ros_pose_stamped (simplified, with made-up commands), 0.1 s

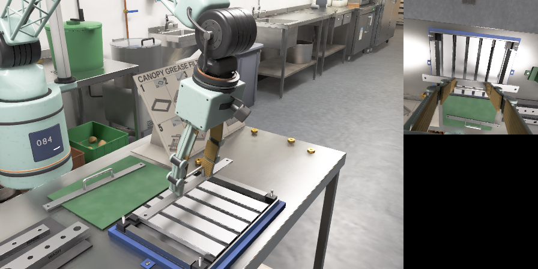R 895 -71 992, -25 0 -97, -2 -100 0, 96. Base. Camera 1357 -640 1422, -56 73 -41, 79 61 0
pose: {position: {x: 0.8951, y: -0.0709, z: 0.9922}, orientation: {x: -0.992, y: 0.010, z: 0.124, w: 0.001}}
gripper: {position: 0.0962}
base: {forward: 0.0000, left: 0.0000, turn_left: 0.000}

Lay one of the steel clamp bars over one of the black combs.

pose: {position: {x: 0.9483, y: -0.0680, z: 0.9902}, orientation: {x: -0.992, y: 0.005, z: 0.130, w: 0.001}}
gripper: {position: 0.0866}
base: {forward: 0.0000, left: 0.0001, turn_left: 0.000}
